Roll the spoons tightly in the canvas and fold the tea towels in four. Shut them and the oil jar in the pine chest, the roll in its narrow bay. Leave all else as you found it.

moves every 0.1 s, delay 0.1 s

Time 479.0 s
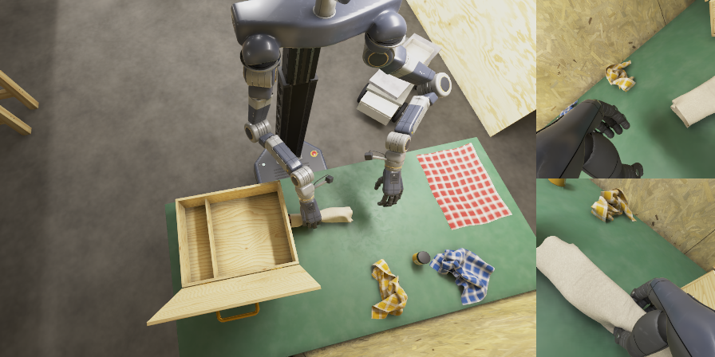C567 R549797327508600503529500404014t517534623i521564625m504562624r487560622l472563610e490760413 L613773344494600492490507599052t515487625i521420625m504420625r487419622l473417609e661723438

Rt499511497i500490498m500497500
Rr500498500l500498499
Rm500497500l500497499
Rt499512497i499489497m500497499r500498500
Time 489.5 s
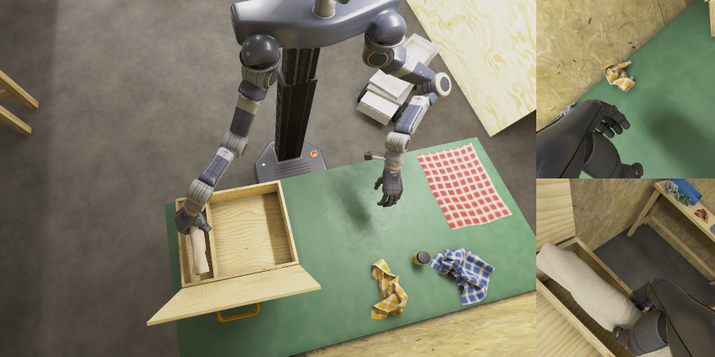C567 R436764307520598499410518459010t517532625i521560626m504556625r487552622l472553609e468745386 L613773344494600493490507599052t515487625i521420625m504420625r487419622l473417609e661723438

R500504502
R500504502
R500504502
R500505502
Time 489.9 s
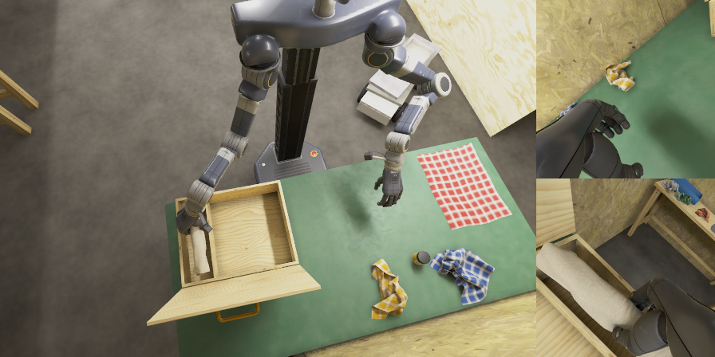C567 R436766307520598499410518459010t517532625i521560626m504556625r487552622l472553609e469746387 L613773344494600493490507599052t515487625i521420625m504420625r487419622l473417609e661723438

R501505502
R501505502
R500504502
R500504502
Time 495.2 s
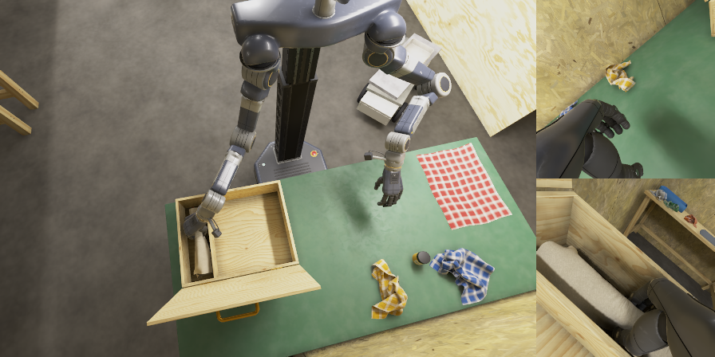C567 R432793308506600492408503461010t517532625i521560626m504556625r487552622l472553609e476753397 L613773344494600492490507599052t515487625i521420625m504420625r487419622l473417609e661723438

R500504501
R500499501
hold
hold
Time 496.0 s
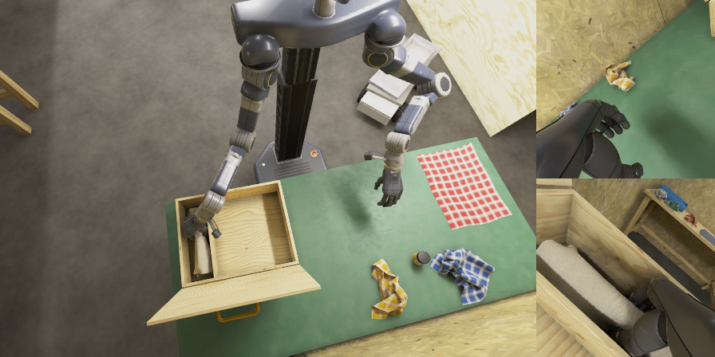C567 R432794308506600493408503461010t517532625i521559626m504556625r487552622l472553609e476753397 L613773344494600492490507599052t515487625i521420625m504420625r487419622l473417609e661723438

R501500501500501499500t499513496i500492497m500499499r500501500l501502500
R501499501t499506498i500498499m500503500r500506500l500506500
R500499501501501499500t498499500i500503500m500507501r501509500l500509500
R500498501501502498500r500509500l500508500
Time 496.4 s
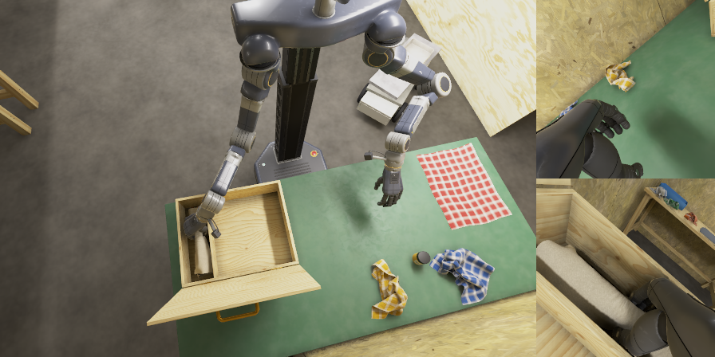C567 R432794308507600494407504463012t517533624i521561626m504559625r487557622l472559609e475753396 L613773344494600492490507599052t515487625i521420625m504420625r487419622l473417609e661723438

Rt498494500i500505499m500508500r500509500l500509500
R500498501500501498500t498496500i500503500m500502500r500504500l500504500
R500497501501502498500t500495500i500504500m500504500r500505500l500505500
R500496501501503499500l500504500
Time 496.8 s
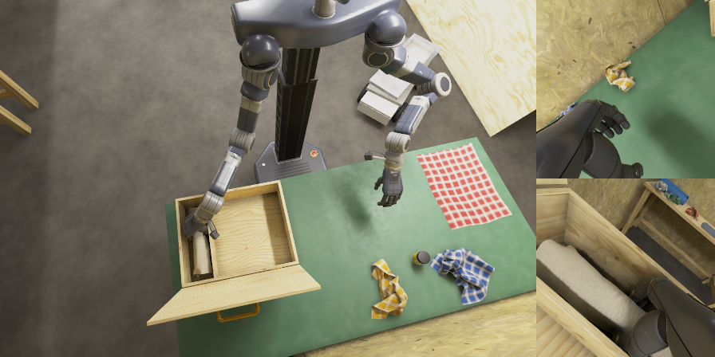C567 R432793308510599494407508465022t515528625i521566626m504565625r487565622l472567609e475752395 L613773344494600492490507599052t515487625i521420625m504420625r487419622l473417609e661723438

R501495501501503499500i500502500m500503500r500503500
R500495501501503499500t500498500i500502500m500502500r500502500l500503500
R500495501501503499500t500498500i500502500m500502500r500502500
R500495501501503499500t500498500i500502500m500503500r500502500l500502500
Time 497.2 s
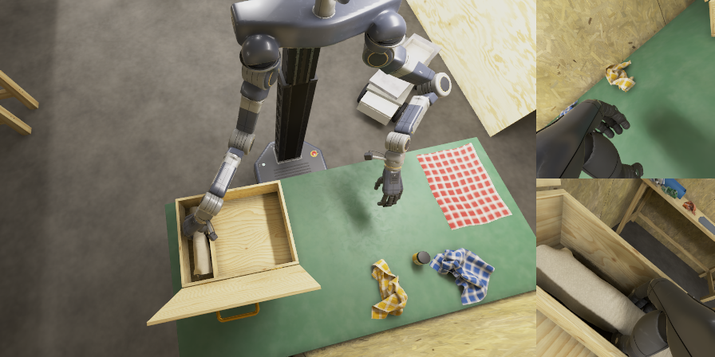C567 R433791308511599496405510470028t515525625i521568626m504568625r487569622l472571609e475751393 L613773344494600492490507599052t515487625i521420625m504420625r487419622l473417609e661723438

R500495501501502499500
R500494501501502500500
R499493501t500498500i500501500m499503500r500501500l500501500
R500492501500501500500m499503500
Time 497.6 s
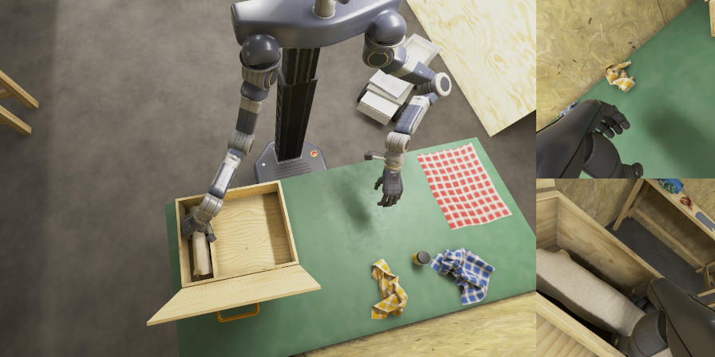C567 R433790308512599497404511473030t515524625i521570626m504569625r487570622l472572609e474751392 L613773344494600493490507599052t515487625i521420625m504420625r487419622l473417609e661723438

R500493501501501500500t500498500m499504500r500501500
R500493501501501500500m500504500
R499493500t500497500m500504500
R499494501500501501500m500505501
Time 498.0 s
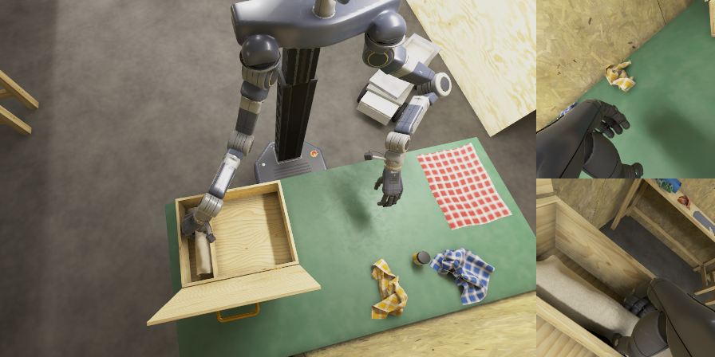C567 R433787308512599498404511474030t515524624i521570626m504569625r487571622l472573609e474750391 L613773344494600493490507599052t515487625i521420625m504420625r487419622l473417609e661723438

Rm500505501
R499498501500500500500t500497500
Rm500505500
Rt500496500
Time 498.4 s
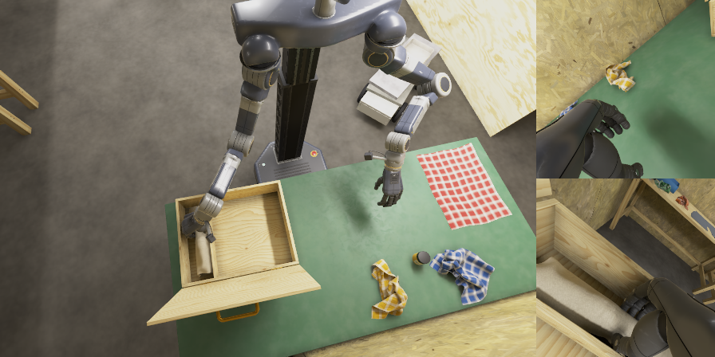C567 R433786308511599498404510475031t515524624i521570626m504570625r487571622l472573609e474750391 L613773344494600492490507599052t515487625i521420625m504420625r487419622l473417609e661723438

hold
hold
Rt500495501
hold
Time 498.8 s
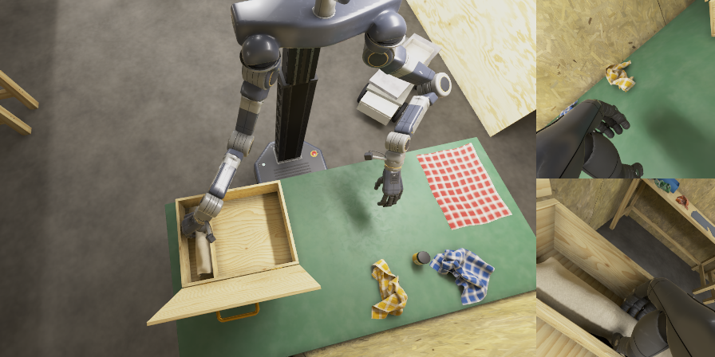C567 R433786308511599498404510475030t515524624i521570626m504570625r487571622l472573609e474750391 L613773344494600492490507599052t515487625i521420625m504420625r487419622l473417609e661723438

R499496501m500506501
R500493501t500494501i500501500m500507501l501501500
R500490500t500494500
R499489501r500501500
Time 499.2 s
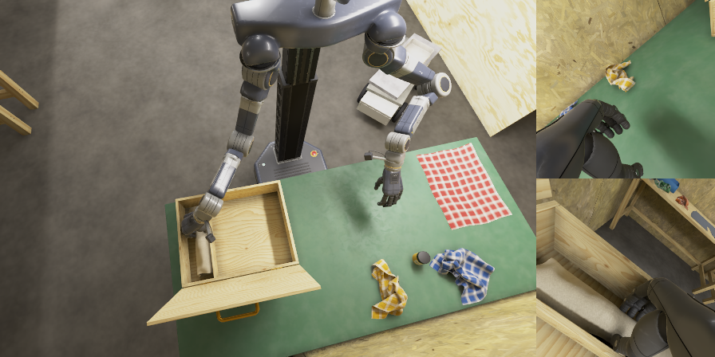C567 R433784308512599498404511475036t515521625i521571626m504572626r487571622l473573609e474750390 L613773344494600493490507599052t515487625i521420625m504420625r487419622l473417609e661723438

R499490501t500496500m500506500l500501500
R499490501t500496500i500502500m500506500r500502500l500502500
R500489501m500507500r500502500l500503500
R500488502500499500500t501496500i500502500r500503500
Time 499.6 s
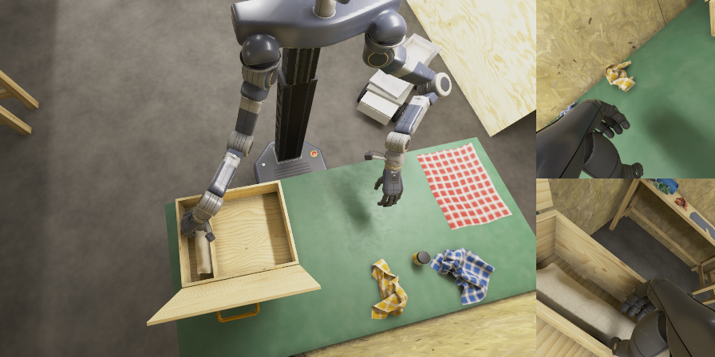C567 R434781308511599498404510475040t515518624i521573626m504574626r487573622l473575609e473749389 L613773344494600493490507599052t515487625i521420625m504420625r487419622l473417609e661723438

R501487502t501496500i500503500m500507500r500503500l500503500
R502489503501499500500t500499500i500503500m500503500r500503500l500503500
R504489502501499500500i500503500m500499500r500503500l500503500
R504488502501499500500i500503500r500503500l500503500
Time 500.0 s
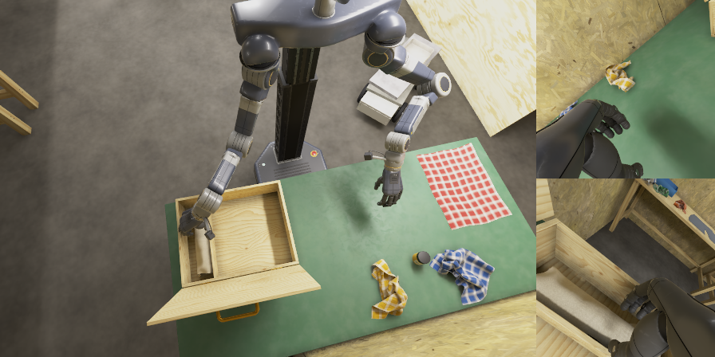C567 R434776308511599498404510474048t515515625i521576626m504581626r487576622l473578609e473749389 L613773344494600492490507599052t515487625i521420625m504420625r487419622l473417609e661723438

R504485504501497499500m500498500
R504482506502495499500l500502500
R503481506502494499500t500499500i500501500r500501500
R503480506502494499500i500501500m500501500r500501500l500501500
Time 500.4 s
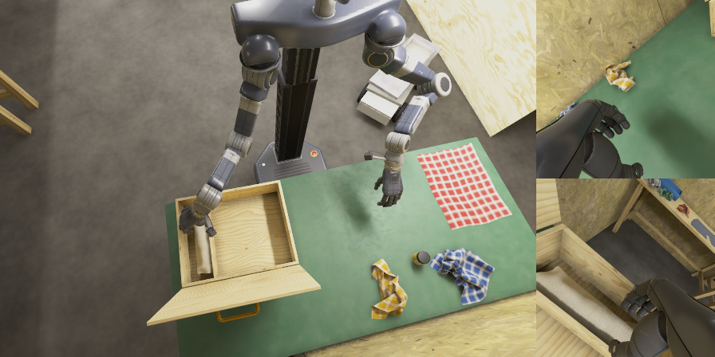C567 R436768310512599502406512468048t515515625i521578626m504579626r487579622l473581609e472748387 L613773344494600493490507599052t515487625i521420625m504420625r487419622l473417609e661723438

R504480507502494499500
R504481507502493499500
R505481507502493499500
R505480508502493498500
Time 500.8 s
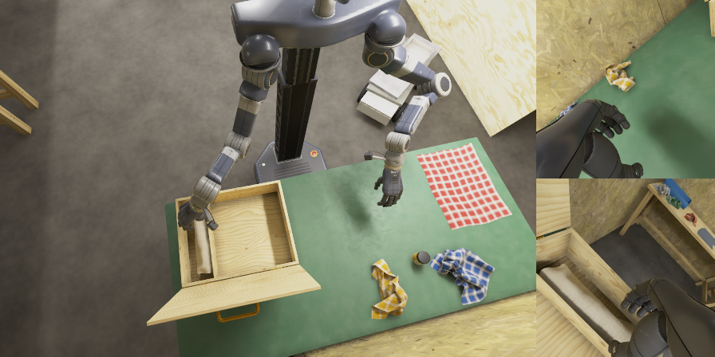C567 R438760313513599506410514459049t515515625i521579626m504579626r487579622l472581609e471746386 L613773344494600493490507599052t515487625i521420625m504420625r487419622l473417609e661723438

R505480510502492497500e492495498
R505481510501492497500
R505481510501493497500
R505481510502493497500
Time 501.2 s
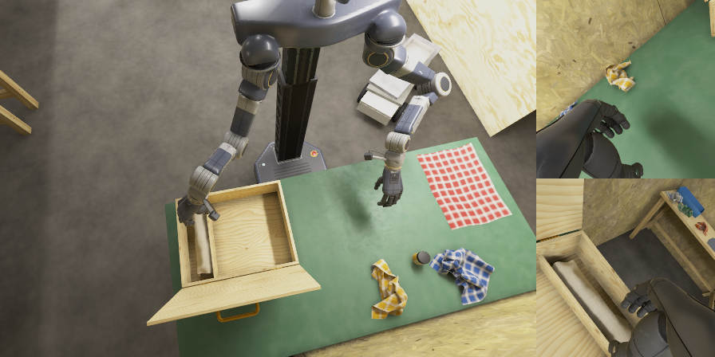C567 R440752317516598509416519449049t515515625i521579626m504579626r487579622l472581609e468744385 L613773344494600492490507599052t515487625i521420625m504420625r487419622l473417609e661723438

R504486507501495498500
hold
R500499502
hold
hold
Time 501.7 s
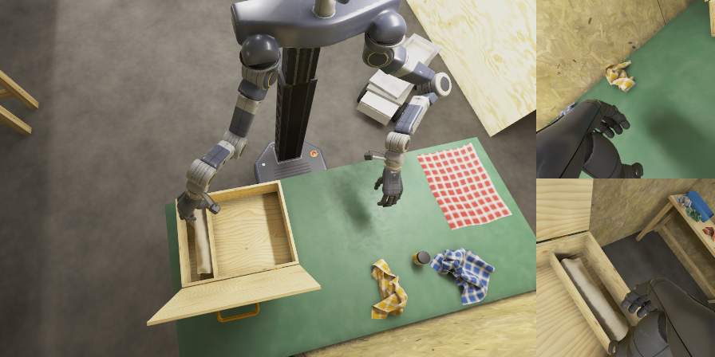C567 R441748318517598511419521446049t515515625i521579626m504579626r487579622l472581609e467743385 L613773344494600493490507599052t515487625i521420625m504420625r487419622l473417609e661723438

R500499501
R503499501500499500500 L500499501
R510498502499496500500 L499498501
R520497503498492501500 L497497501500499500500
R531495503497488501500 L496495501
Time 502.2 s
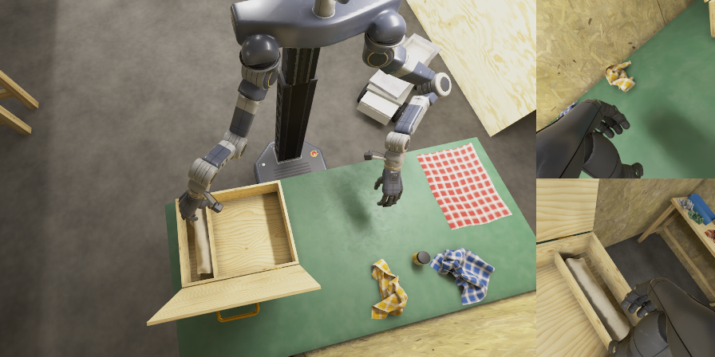C567 R444748319517598511421520442049t515515625i521579626m504579626r487579622l472581609e468744385 L612773344494600493490507599052t515487625i521420625m504420625r487419622l473417609e661723437

R538494503496485501500 L496495501500498500500
R541493504496485501500 L495494501
R541494504496485501500 L494494501501499501500
R540495504496484501500 L495494500501498501500
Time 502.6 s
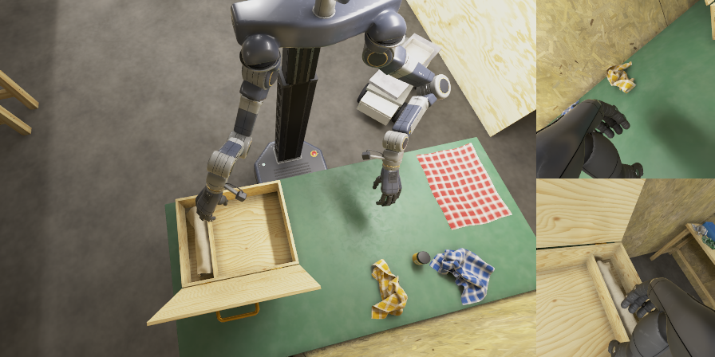C567 R460746320513599508435515426049t515515625i521579626m504580626r487579622l472581609e472747387 L610771344494600493488507599052t515487625i521420625m504420625r487419622l473417609e660724436

R540496504496484501500 L495495500
R541497504496485501500e507505505 L494494501500499500500
R542498505496485501500 L495494501500498500500
R542500505497485500500 L495494501
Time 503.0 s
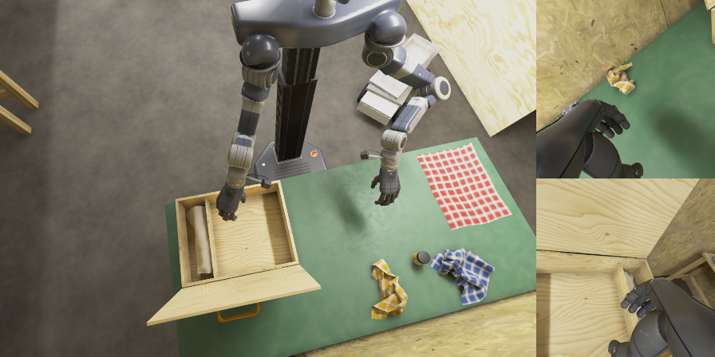C567 R480744321508600504456508410049t515515625i521579626m504580626r487579622l472581609e477751391 L608768344494600493484506599052t515487625i521420625m504420625r487419622l473417609e660724433

R543502505497484499500 L495495501501499500500
R543504506496485499500 L495495500501498501500
R543505506496485500500 L495494500
R543505506496485500500 L494494501500499500500
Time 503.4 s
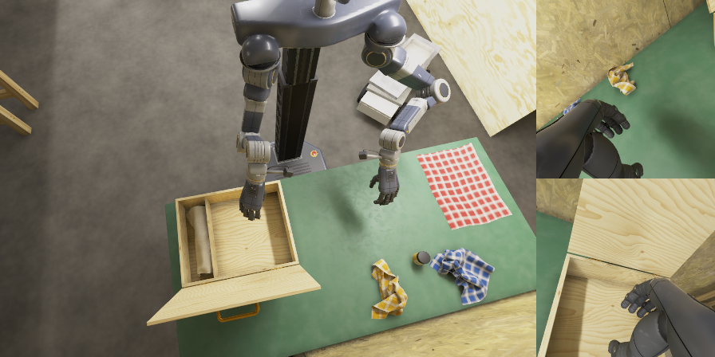C567 R497746323508600502475504403049t515515625i521579626m504580626r487579622l472581609e481753393 L606766344493600494482504598052t515487625i521420625m504420625r487419622l473417609e659724431

R543506506496484499500 L495494501500498500500
R542507506496484499500 L495494501500498501500
R541510506497485499500 L494495501
R540513506498487499500 L494495501500499500500
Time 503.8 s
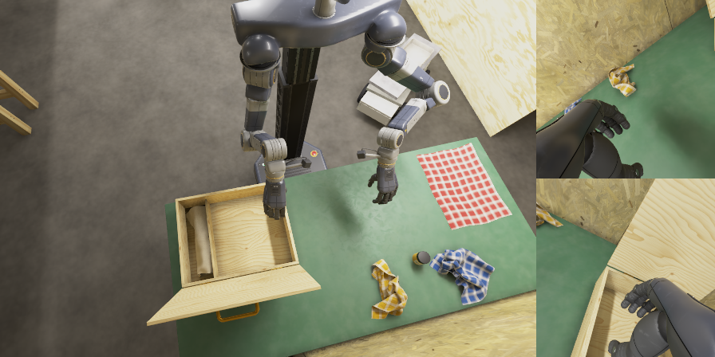C567 R516749325508600498499498400049t515515625i521579626m504580626r487579622l472581609e485755397 L604764344492600494480504598052t515487625i521420625m504420625r487419622l473417609e658724428

R539516506499488500500e503503507 L495494501500498500500
R538520507499489500500 L494494501500498500500
R534520507500490499500 L494495501500498500500
R527517506500491499500 L495496501500498500500
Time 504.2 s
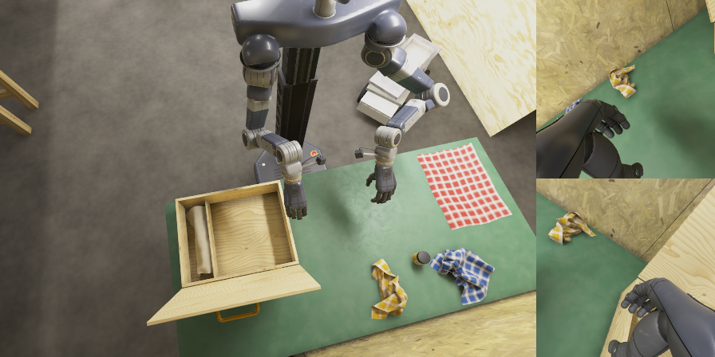C567 R533757328509600498517497401049t515515625i521579626m504580626r487579622l472581609e488757401 L601762344492600494478504597052t515487625i521420625m504420625r487419622l473417609e657724426

R518511504500494500500 L497497501e500496494
R508505503
hold
L499499501
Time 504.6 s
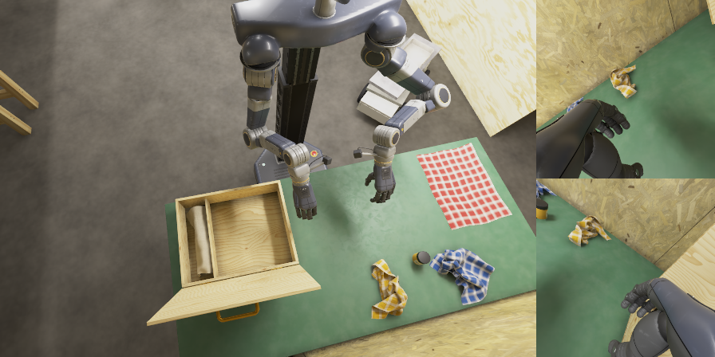C567 R540761329509600499524497403049t515515625i521579626m504580626r487579622l472581609e489758403 L600761344492600494476504597052t515487625i521420625m504420625r487419622l473417609e657723424

hold
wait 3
R498500500
hold
hold
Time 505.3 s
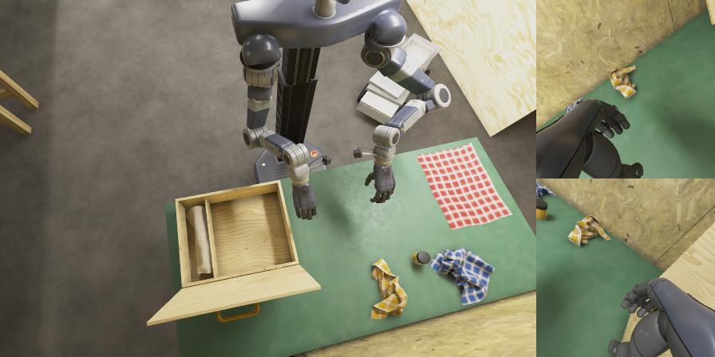C567 R539761329509600499524497403049t515515625i521579626m504580626r487579622l472581609e489758403 L600761344492600494476504597052t515487625i521420625m504420625r487419622l473417609e657723424

hold
B500502500
B500507500
B500514500
B500521500
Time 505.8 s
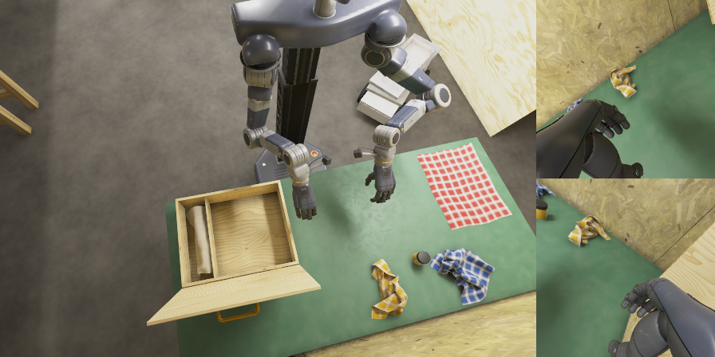C567 R540761329509600499524497403049t515515625i521579626m504580626r487579622l472581609e490758403 L601761344493600494476504597052t515487625i521420625m504420625r487419622l473417609e658723424

B500528500
B500534500
B500540500
B500545500
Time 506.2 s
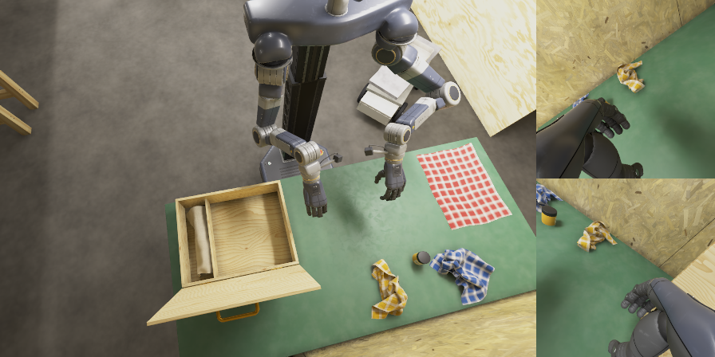C567 R553761332509600499524497403049t515515625i521579626m504580626r487579622l472581609e505758407 L615761347492600494476504597052t515487625i521420625m504420625r487419622l473417609e674723428

B500550500
B500554500
B500558500
B500561500
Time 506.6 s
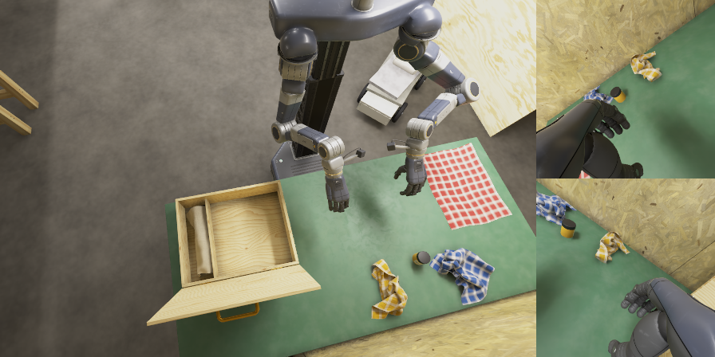C567 R575761337509600499524497403049t515515625i521579626m504580626r487579622l472581609e528758413 L636761352492600494476504597052t515487625i521420625m504420625r487419622l473417609e697723433

B500564500
B501566500
B501567500
B500568500
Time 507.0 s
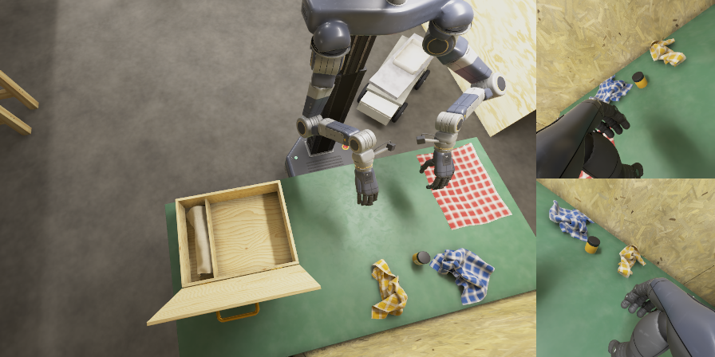C567 R603761344509600499524497403049t515515625i521579626m504580626r487579622l472581609e556758419 L664761359492600494476504597052t515487625i521420625m504420625r487419622l473417609e725723440

B500568500
B500567499
B500566499
B500564500
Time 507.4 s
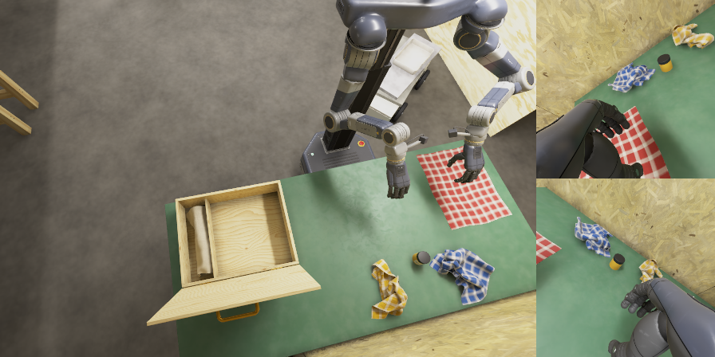C567 R628761350509600499524497403049t515515625i521579626m504580626r487579622l472581609e578758425 L689761365492600494476504597052t515487625i521420625m504420625r487419622l473417609e746723445

B500562500
B500558500
B500554500
R498499501 B500550500
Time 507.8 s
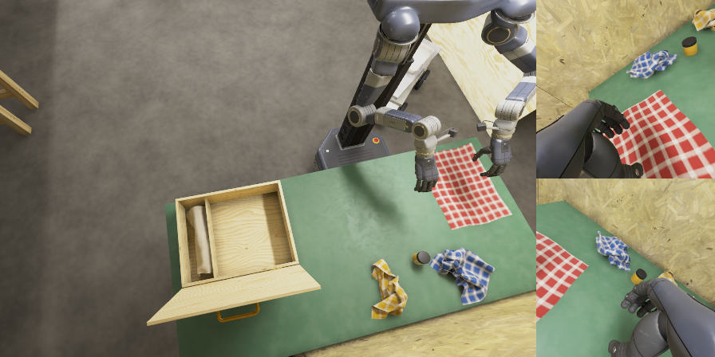C567 R658761357509600499524497403049t515515625i521579626m504580626r487579622l472581609e610758433 L719761372492600494476504597052t515487625i521420625m504420625r487419622l473417609e778723453

B500545500
B500540500
B500534500
B500528500
